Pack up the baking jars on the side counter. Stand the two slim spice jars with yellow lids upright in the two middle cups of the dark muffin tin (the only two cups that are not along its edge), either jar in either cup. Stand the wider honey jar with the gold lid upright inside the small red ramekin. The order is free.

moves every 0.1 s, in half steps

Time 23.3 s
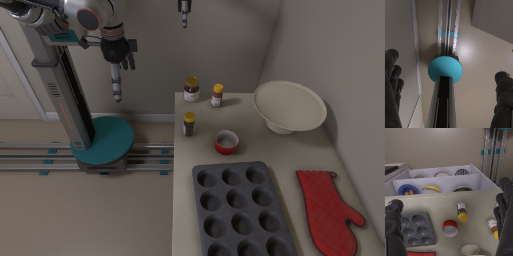C547 R456618417500600500498500600126t500425645i523574647m500574647r477574647e373548421 L502634557500600500502500400126t500576645i523426647m500426647r477426647e470594632

hold
B504500500
B514500500
B528500500
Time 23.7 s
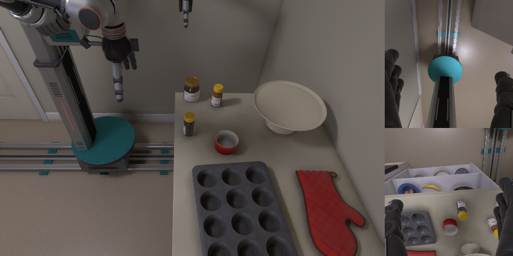C547 R458617417501600500498500600126t500425645i523574647m500574647r477574647e375548421 L504634557501600500502500400126t500576645i523426647m500426647r477426647e472594632

B541500500
B551500500
B557500500
B560500499
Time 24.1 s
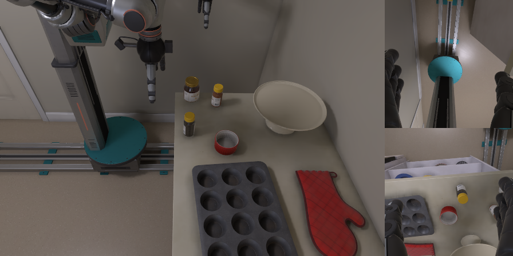C547 R483618417500600500498500600126t500425645i523574647m500574647r477574647e396548421 L529635558500600500502500400126t500576645i523426647m500426647r477426647e493594632

B560500499
B556500500
B549500500
B538500500
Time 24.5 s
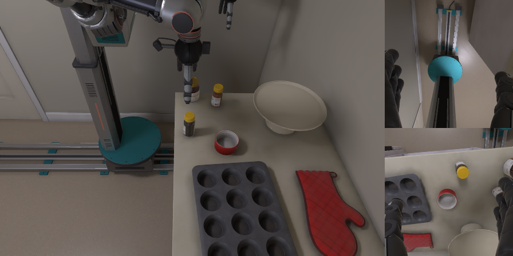C547 R507618417500600500498500600126t500425645i523574647m500574647r477574647e421548422 L553635558500600500502500400126t500576645i523426647m500426647r477426647e518594632

B526500500
B512500500
hold
hold
